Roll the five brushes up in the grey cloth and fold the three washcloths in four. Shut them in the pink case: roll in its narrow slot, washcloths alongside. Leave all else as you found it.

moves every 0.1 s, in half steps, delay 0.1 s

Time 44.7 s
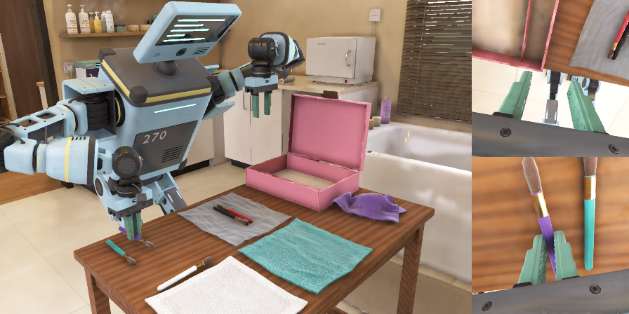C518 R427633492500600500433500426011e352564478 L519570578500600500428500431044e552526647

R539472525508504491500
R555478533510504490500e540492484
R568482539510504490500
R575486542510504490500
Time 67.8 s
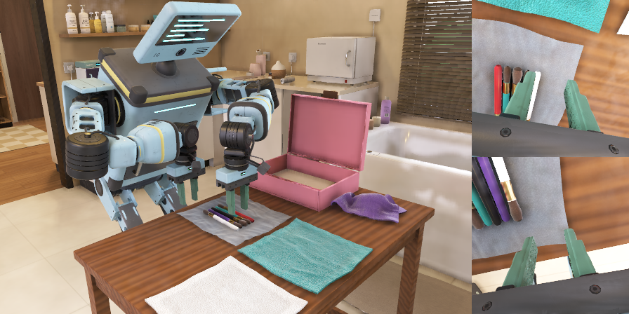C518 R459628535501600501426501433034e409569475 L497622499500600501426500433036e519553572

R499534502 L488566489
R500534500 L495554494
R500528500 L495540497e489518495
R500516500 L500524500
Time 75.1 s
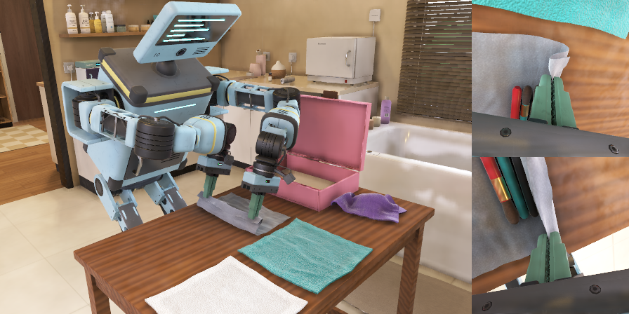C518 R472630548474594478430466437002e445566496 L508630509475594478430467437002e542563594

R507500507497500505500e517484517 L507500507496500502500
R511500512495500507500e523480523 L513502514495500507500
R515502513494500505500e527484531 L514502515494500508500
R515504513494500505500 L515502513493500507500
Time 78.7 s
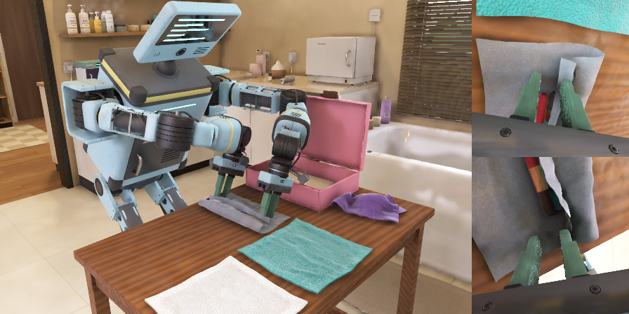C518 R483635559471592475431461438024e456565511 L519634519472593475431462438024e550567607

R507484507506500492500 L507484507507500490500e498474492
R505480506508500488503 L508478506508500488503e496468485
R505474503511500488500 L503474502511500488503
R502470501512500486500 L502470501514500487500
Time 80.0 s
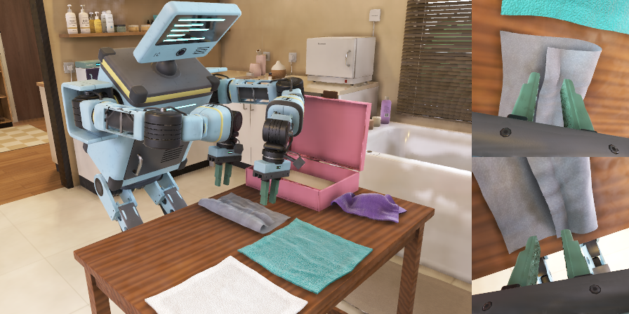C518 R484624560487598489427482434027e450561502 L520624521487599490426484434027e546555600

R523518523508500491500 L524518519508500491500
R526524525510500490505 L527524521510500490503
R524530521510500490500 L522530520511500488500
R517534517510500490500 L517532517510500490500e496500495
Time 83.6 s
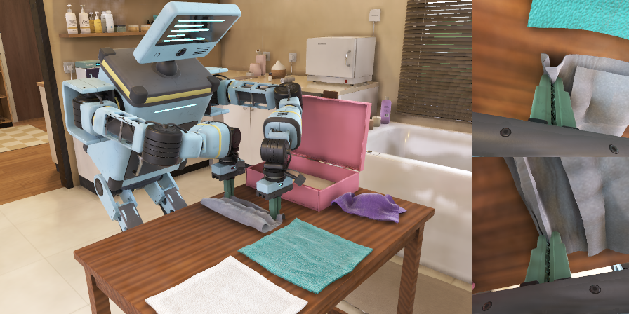C518 R490638565501600501426501433002e447571500 L526638525501600502425502433002e543559595

R490476490505500493500 L490476490505500493500
R490478490506500492500 L489478488507500493500
R489480488508500491500 L489480488508500491500
R488482489508500491500 L489482488507500490500
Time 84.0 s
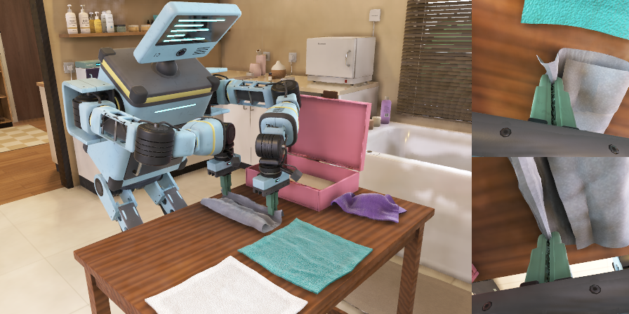C518 R488634563505600504425507434002e444569496 L524634524505600505426507434002e541557592

R486484488508500491500 L486486488507500490500
R486488485508500491500 L485488487508500491500
R483490483508500491500 L484488481508500491500
R481490482507500493500 L482488480508500491500
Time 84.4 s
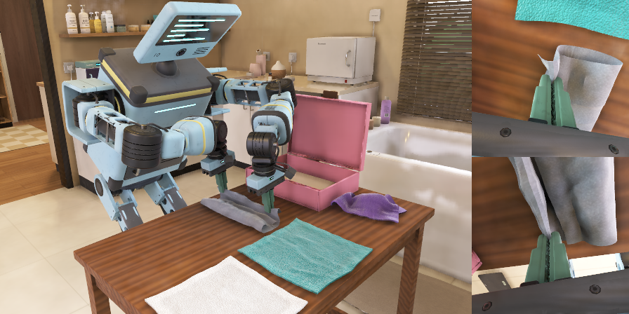C518 R485630561512599511426516435002e437569489 L521630521511599511426516434002e536555586

R481492482507500493500 L481492482507500490500
R479494481507500490500 L481496482507500490500e461492465
R479498481507500490500 L480498479508500491500e458496469
R481500482508500491500 L479498481508500491500
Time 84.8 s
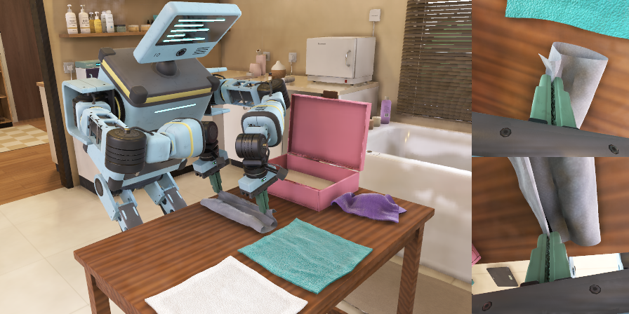C518 R481628557518597516427524436002e428569483 L517629517518597517428524435002e528554579

R481502485507500493500 L483502483506500492500
R485502487506500495500 L487502486505500493500
R488502489505500496500 L491502489503500495500
R491502492502500497500 L491502492503502495500
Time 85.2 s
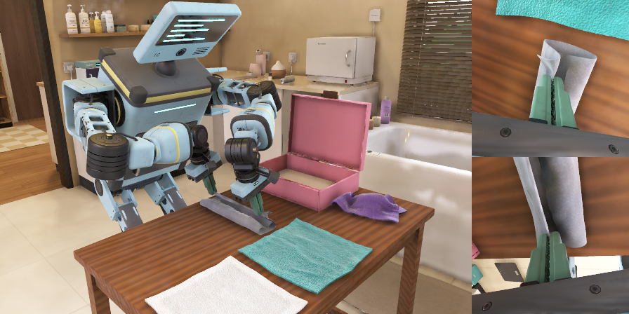C518 R477628553524595521429532437002e419571479 L513629513523595521429532437002e520555573

R495502497
R498502499501500498500 L498502499
hold
hold
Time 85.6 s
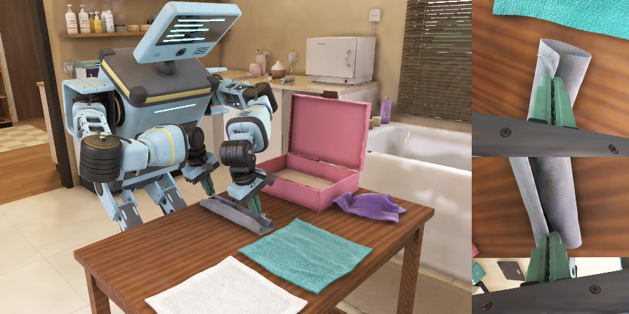C518 R476629552525594523430534438002e415572478 L512629512525594523430534438002e518556571

hold
Le505514503
Le508530503
Le508536506
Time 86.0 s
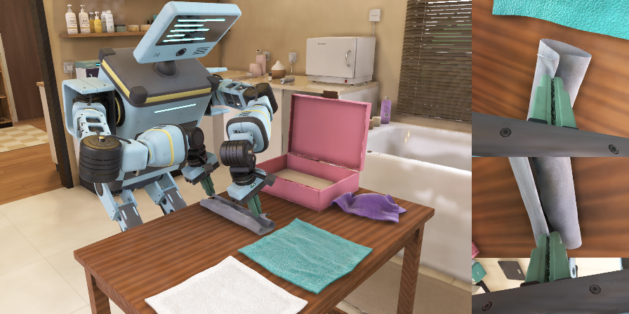C518 R476629552526594523430534438002e415572477 L512629512525594523429534438002e518557571

Le507538505
Le505538506
L498500499e501540506
R498500499 L498500496e496526499
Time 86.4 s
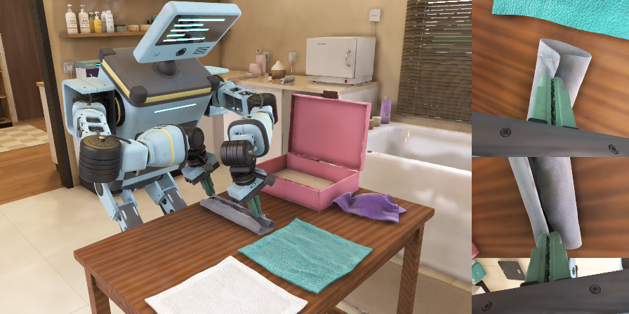C518 R476629552525594523430534438002e415572477 L512629512525594523430534438002e520565573

R495500497 L496502495
R491500492 L493500493501500498500
R490500490501500498500 L490500490
R487502491 L488502489501500498500
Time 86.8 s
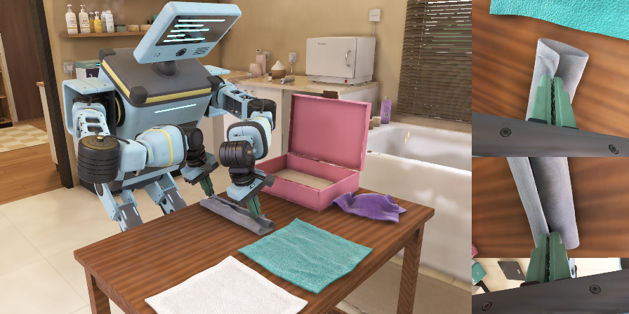C518 R475629550526594523430534438002e413572476 L511629511526594523430535438002e517569571

R488504489503500499500 L488502489501500498500
R488504489 L488502489501500498500
R488504489501500498500 L489504488501500498500
R488504489 L489504488501500498500
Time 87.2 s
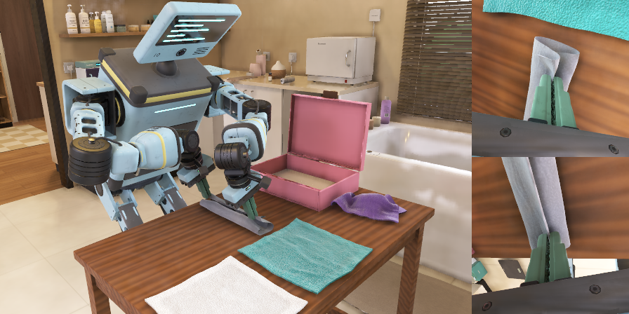C518 R472629548526593524430536438002e409573475 L509630509526593524430536438002e514569570

R490504490501500498500 L490504490501500498500
R491504492 L491504492
R492504494501500498500 L493504493501500498500
hold
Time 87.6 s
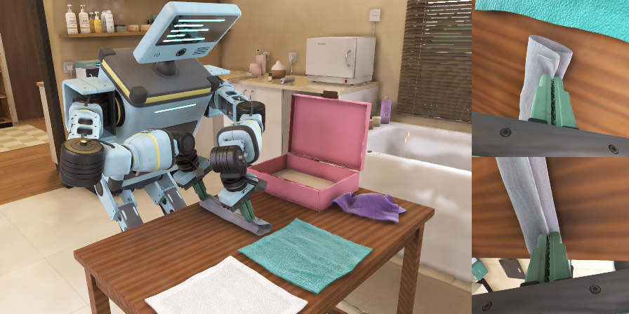C518 R470630546527593524430537438002e405573474 L506630507527593525431537438002e509570567

hold
hold
R498500499 L499502497
R498502496499500502500 L498502496497500501500
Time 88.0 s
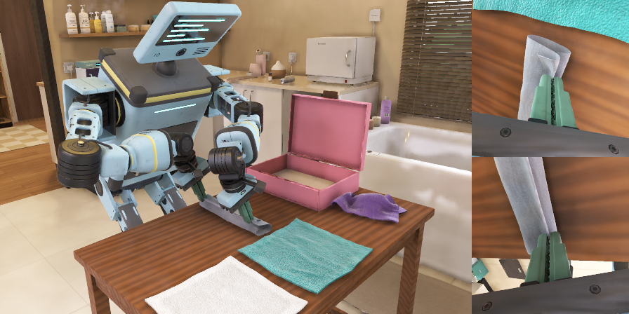C518 R470631546528593525430537439002e404573474 L506631506528593526431538438002e508570567

R496502495498500503500e504490501 L496502495496500502500
R495502497497500505500 L496502495497500505500
R495504497497500505500 L493504495497500505500
R493504495 L493504495
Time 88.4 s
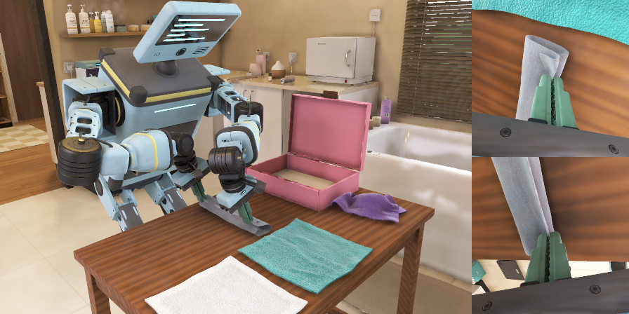C518 R469631545526594523430535438002e404572474 L505631505526594524430535438002e508570567

R495504494498500503500 L496504495496500502500
R496504495497500505500 L496504495495500504500
R497504498497498505500 L498504496497500505500
R497504498498500503500 L498504496498500503500
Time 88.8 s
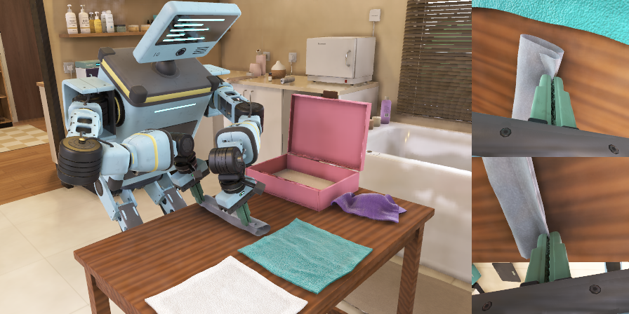C518 R468632544523595521429531437002e405572474 L504632504524595521429532437002e509570567

R495504497498500503500 L495504497498500503500
R497504498498500503500 L497504498498500503500
R498504499 L498504499
R498502499499500502500 L498504499497500501500
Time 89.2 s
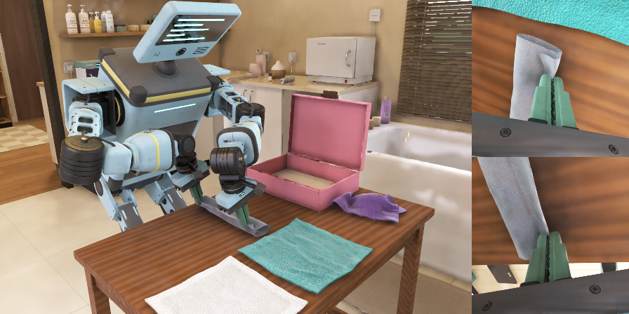C518 R467633543521596519428529436002e406571474 L503633504521596520428529436002e509571568

hold
hold
hold
R500502500500500500512 L500500500502500501512
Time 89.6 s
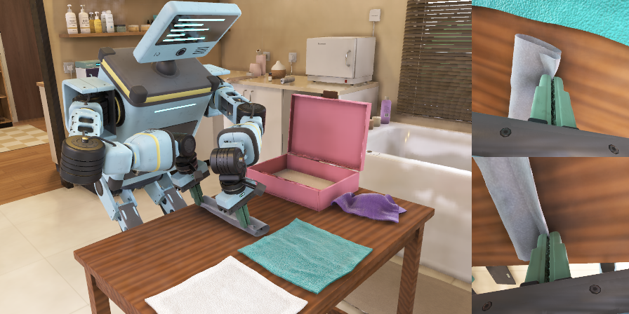C518 R467633543520596519428528436002e406571474 L503633504521596518428528436002e510571568

hold
hold
hold
R500498500500500500506 L500500500500500500506
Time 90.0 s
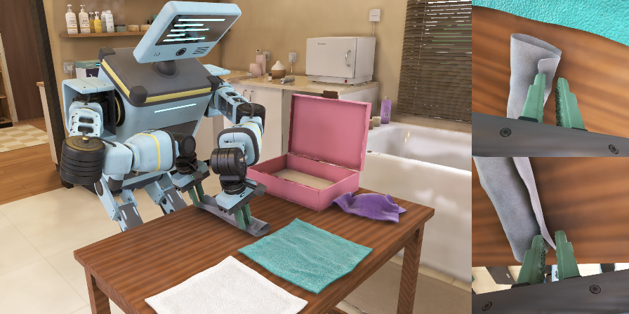C518 R467633543520596519428528436014e406571474 L503633504520596519428528436014e509571568

R500498500497500501500 L498498499497500501500
R498498499496500502504 L499498497496500502504
R495496497495500507500 L498496496495500507500
R495494494494500508500 L495494494494500508500
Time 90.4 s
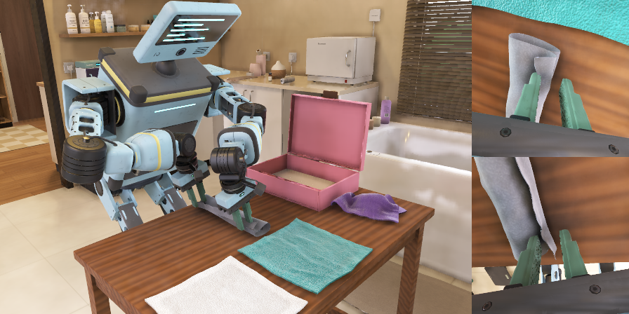C518 R467633543520597517428526436024e407571475 L503633503520596518428526436024e510571568

R493492493493500507500 L493492493493500507500
R491490492493500507504 L493490493493500507504
R493484493493500507500 L493484493493500507500
R495478494493500510504 L495480494492500509504
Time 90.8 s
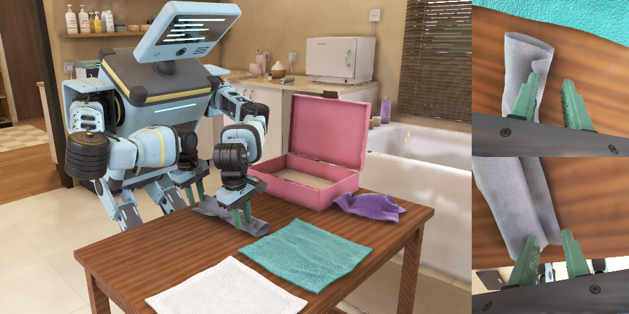C518 R465631542514598513427519435028e409568475 L501631502514598513427519435028e513571569

R497474498492500512500 L497474498492500512500
R500470500490500510506 L500470500492500512506
R505466503490500510500 L503466502490500510500
R505468506490500510500 L504468505492500509500
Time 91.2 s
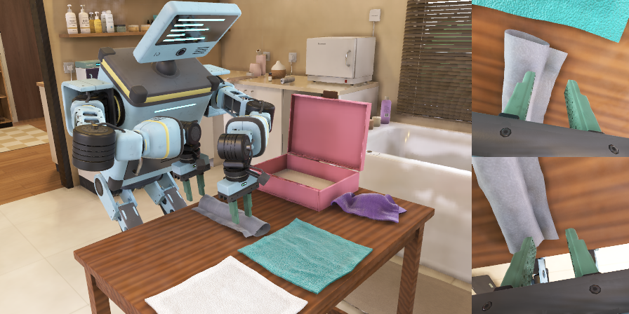C518 R464626541507600506426510434038e414564476 L501626501507600507426510434038e517570572

R504482505 L504482505495500507500
R502494501 L502494501
hold
hold
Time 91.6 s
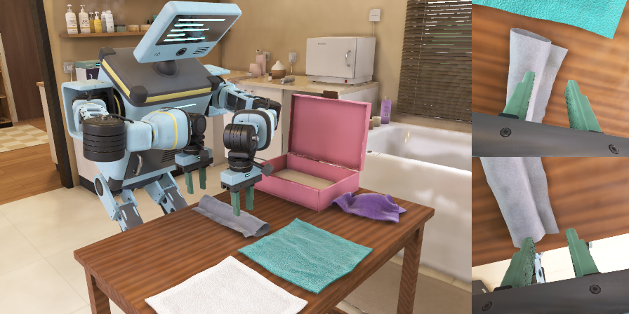C518 R465622542502600502425503434038e419560478 L501622502502600503425503434038e522569574

hold
B501496500
B502490499
B504483499
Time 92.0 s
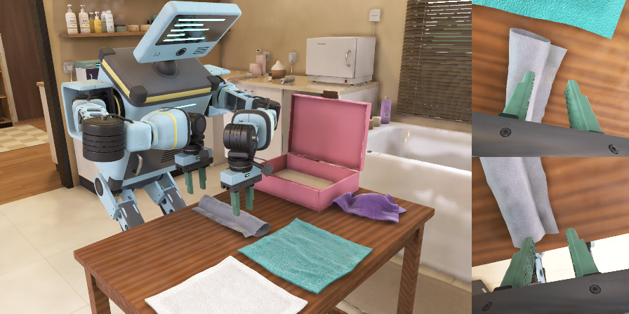C518 R465621542502600502425503434038e419560477 L501622502502600503425503434038e521569574

B505478498
B506473498
B506469498
B507466498
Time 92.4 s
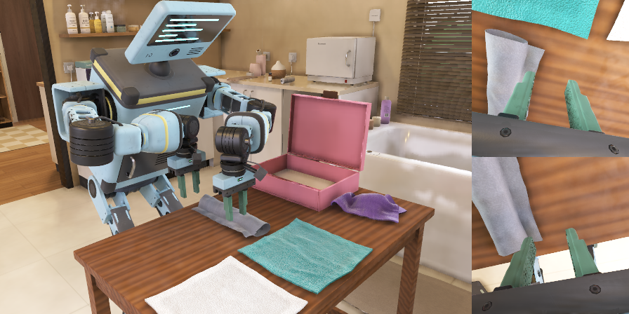C518 R460621533502600502425503434038e413560470 L496622493502600503425503434038e516569566

B508465497
B508465497
B507467497
B506469498
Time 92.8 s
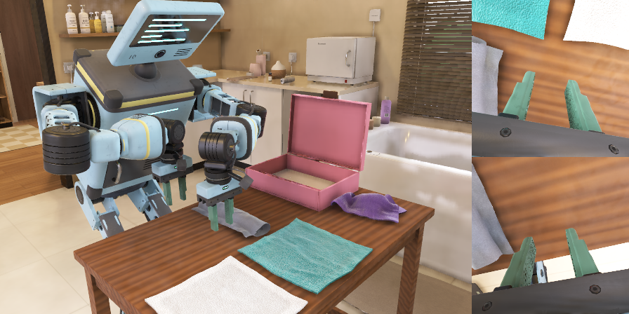C518 R451622520503600502424503435038e403560457 L486622480502600503424504435038e507569552

B505473498
R500500500 B505479498
B504485499
B502491499
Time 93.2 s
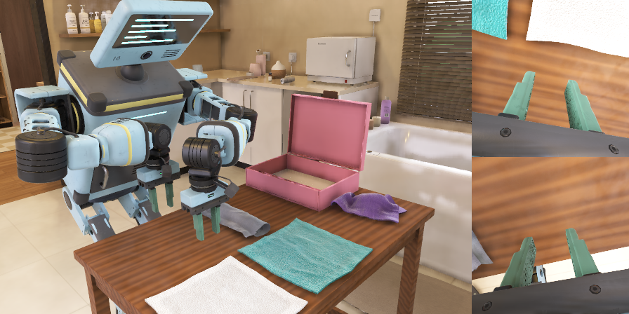C518 R443621509503600502424504435038e395560446 L478622468502600503424504435038e499569540

hold
hold
hold
hold
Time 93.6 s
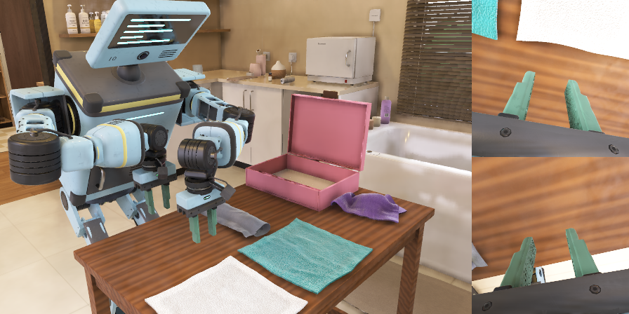C518 R442621508503600502424503435038e394560445 L477622467502600503424504435038e499569539

hold
hold
hold
L509494518500500500503
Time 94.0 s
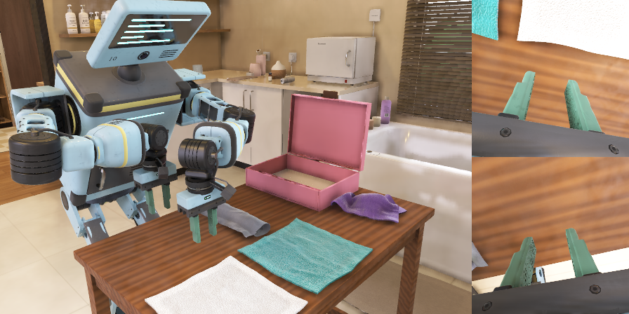C518 R442621508503600502424503435038e394560445 L477622467502600503424503435038e499569539

L517486539499500502509
L526482561499498502500
L530482577499498502506
L529486581499498502500
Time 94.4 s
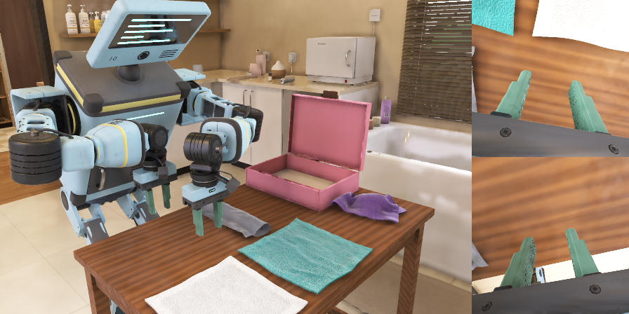C518 R442621508503600502424503435038e394560445 L481619477502600502424502435052e511569549

L526488581499498502506e561500569
L524494582499498502500e556500570
L522498584499498502503
L518502583
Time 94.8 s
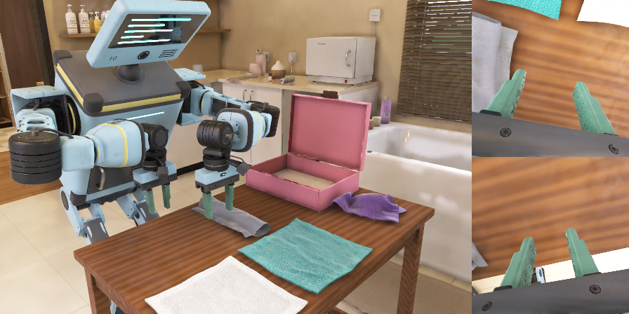C518 R442621508503600502424503435038e394560445 L486616492501600500425501434059e521570561

L516506582
L512514584502500501500
L509520582502500501503
L506522575
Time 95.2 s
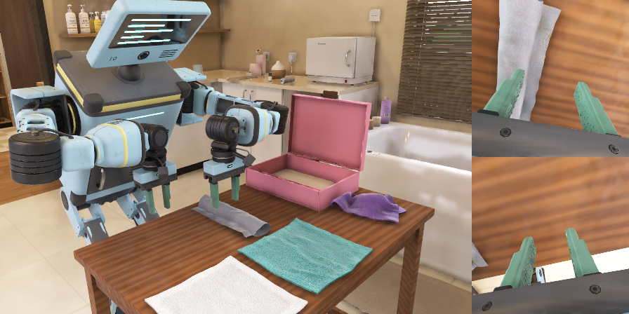C518 R442621508503600502424503435038e394560445 L490618510500600500426500433062e529572576

L503524566
L501522552
L500516539e509502533
L500508522
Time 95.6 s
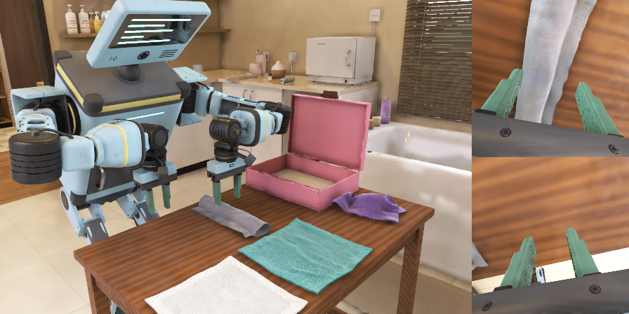C518 R442621508503600502424503435038e394560445 L490623524500600500425500433065e533575588

hold
hold
hold
L502506501
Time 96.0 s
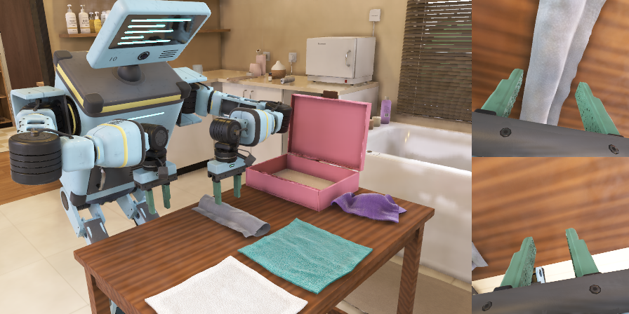C518 R442621508503600502424503435038e394560445 L490624527500600500426500433065e533575591

L503512502
L505520503500502500500
L505524506
L505526506500502500500
